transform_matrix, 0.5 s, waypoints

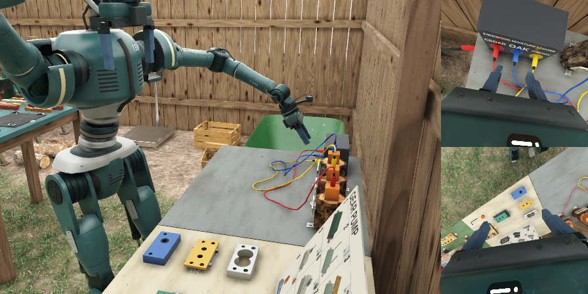R 371 -198 501, 0 0 -100, 0 100 0, 110. L 482 599 106, 51 17 -84, 31 -95 0, 50. Base. Camera 1039 -828 626, -53 78 -35, 83 56 -1
right matrix: -1.000 0.000 0.000 0.371 0.000 1.000 0.000 -0.198 0.000 0.000 -1.000 0.501; gripper: 0.110
left matrix: 0.799 0.313 0.513 0.482 0.264 -0.950 0.168 0.599 0.540 0.001 -0.842 0.106; gripper: 0.050
base: 0.000 0.000 0.000

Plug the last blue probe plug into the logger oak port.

left matrix: 0.890 0.310 0.336 0.409 0.290 -0.951 0.107 0.575 0.352 0.002 -0.936 0.178
